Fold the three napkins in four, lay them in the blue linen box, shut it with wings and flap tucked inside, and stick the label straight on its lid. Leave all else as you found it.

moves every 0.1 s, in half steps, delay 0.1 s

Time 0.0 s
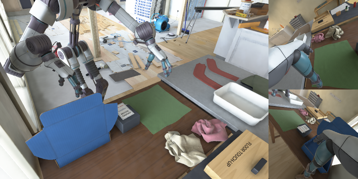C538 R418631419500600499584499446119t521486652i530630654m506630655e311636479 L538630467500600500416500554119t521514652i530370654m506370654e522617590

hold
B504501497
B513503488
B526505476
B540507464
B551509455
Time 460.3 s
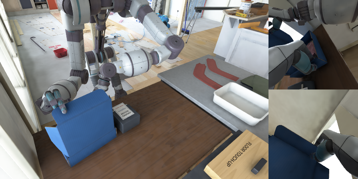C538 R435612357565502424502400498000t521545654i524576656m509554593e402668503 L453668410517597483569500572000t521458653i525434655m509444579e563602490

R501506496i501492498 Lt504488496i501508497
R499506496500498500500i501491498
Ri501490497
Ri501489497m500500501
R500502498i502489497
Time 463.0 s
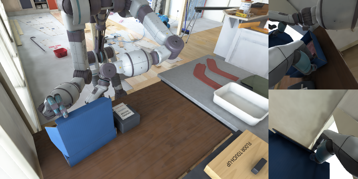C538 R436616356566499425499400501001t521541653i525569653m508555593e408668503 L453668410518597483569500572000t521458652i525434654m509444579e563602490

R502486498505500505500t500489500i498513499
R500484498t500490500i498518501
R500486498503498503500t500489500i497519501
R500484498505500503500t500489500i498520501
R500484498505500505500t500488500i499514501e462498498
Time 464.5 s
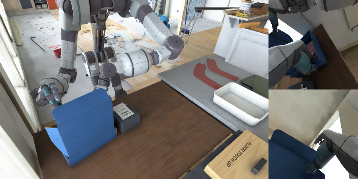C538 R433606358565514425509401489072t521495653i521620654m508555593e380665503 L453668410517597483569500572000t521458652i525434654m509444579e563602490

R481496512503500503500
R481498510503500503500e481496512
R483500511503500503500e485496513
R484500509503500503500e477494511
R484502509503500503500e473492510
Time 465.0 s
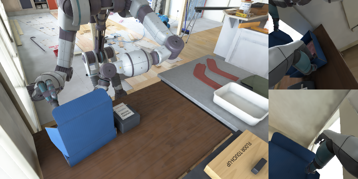C538 R429605362565519426512402486072t521495653i521620654m508555593e373663506 L453668410517597483569500572000t521458652i525434654m509444579e563602490

R484502509503500503500e473492510
R484500509503500503500e475490511
R484500509503500503500
R484500507
R486502507503500503500
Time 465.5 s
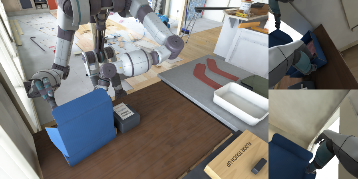C538 R424605364564522426515403483072t521495653i521620654m508555593e366661509 L453668410517597483569500572000t521458652i525434654m509444579e563602490

R486502507
R486500507503500503500
R486502507
R487500505502500502500
R487500505502500502500
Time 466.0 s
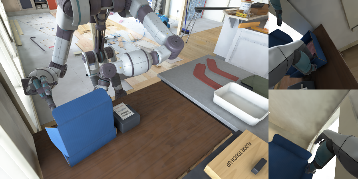C538 R421606366564525427516403481072t521495653i521620654m508555593e361659512 L453668410517597483569500572000t521458652i525434654m509444579e563602490

R487500505503500503500
R487502505
R488502506
R493500503
hold
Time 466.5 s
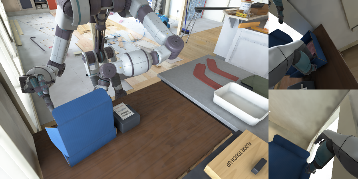C538 R418606368563527427518404480072t521495653i521620654m508555593e357657514 L453668410517597483569500572000t521458652i525434654m509444579e563602490

hold
hold
R498502498502500500500
hold
R500504500504498501500 Lt504489497i501509497
R502506500
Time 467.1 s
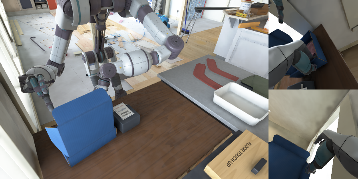C538 R418606368563528428518404479072t521495653i521620654m508555593e356656514 L453668410517597483569500572000t521458652i525434654m509444579e563602490

R504508501506496499500e492496500
R506512501508496500500e494498501
R506512501513496499500e488496499
R506514501515496499500e485494501
R506514501515496499500e484492500
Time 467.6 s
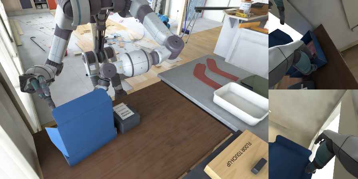C538 R419608369566533432518406472072t521495653i521620654m508555593e353655514 L453668410517597483569500572000t521458652i525434654m509444579e563603490

R505516503516496500500e484490500
R505520503519496498500e482490500
R505520503521494497500e480488500
R503522503523496497500e478486499
R502522502523498497500e476486499
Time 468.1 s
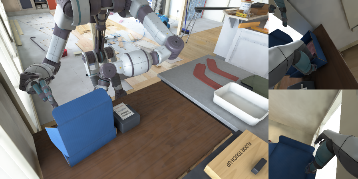C538 R421613370569542441518411458072t521495653i521620654m508555593e349653514 L453668410517597483569500572000t522458652i525434654m509444579e563603490

R502522502525498497500e474484498
R502524500525498497500e474484498
R502522500526500495500e474482498
R500526502528502496500e471482500
R498524502528504494500e469480499
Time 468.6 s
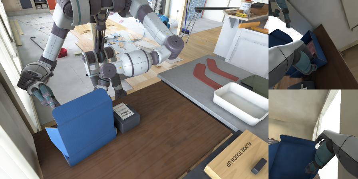C538 R421619371571551452516421440072t521495653i521620654m508555593e343649514 L453668410517597483569500572000t522458652i525434654m509444579e563602490

R496524499528506494500e472480498
R494522499528506494500e472480498
R495518497528508492500e472480496
R493520496526510492500e472478498
R491518496525512491500e472478498
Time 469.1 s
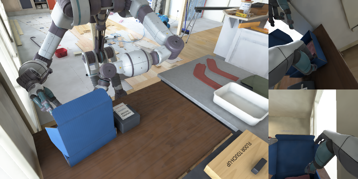C538 R420624372572557461508438422072t521495653i521620654m508555593e336644513 L453668410517597483569500572000t522458652i525434654m509444579e563602490

R491516496525512491500e474478498
R489514493525514491500e472478496
R489512493523514489500e475478494 L500510498
R487512493521516488500e474478496
R487508493517516487500e476478497
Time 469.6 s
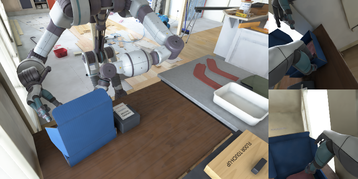C538 R418628371574558465493455411072t521495653i521620654m508555593e329638512 L453668410517597483569500572000t522458652i525434654m509444579e563603490

R488504491515516487500e479478495 L500508498
R490504492515516487500e479480493
R490500492513516487500e479480493
R490500492511514486500e481480494
R490498492509514486500e481480494
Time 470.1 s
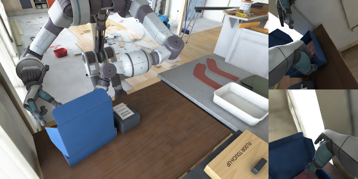C538 R415628369575554462476468408072t521495653i521620654m508555593e322633511 L453668410517597483569500572000t522458652i525434654m509444579e563603490

R490498492509514488500e483480494
R491498494507514487500e485482495
R494492492505512487500e485482495 L500508498
R493496494505510487500e485484495
R493492494505510489500e487484495 L500510498
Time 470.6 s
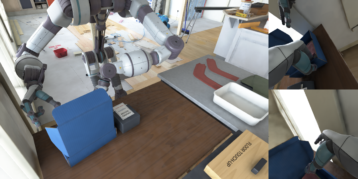C538 R413627367577547457463477410072t521495653i521620654m508555593e318628509 L453668410517597483569500572000t522458652i525434654m509444579e563603490

R495494495503508488500e487486495
R497492495503508488500e489486495 L500508498
R497498497502506490500e491488496
R497492497502506492500e493490496
R497496497502504492500e493492496
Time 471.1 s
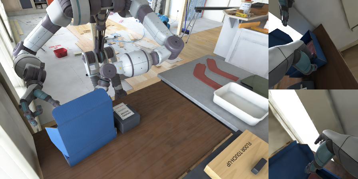C538 R412624366578541453456483412072t521495653i521620654m508555593e315624508 L453669410517597483569500572000t522458652i525434654m509444579e563603490

R498494498499504494500e495494497 L500508498
R498496498499504494500 Lt502489498
R498498498e498496500
Re497494497
hold
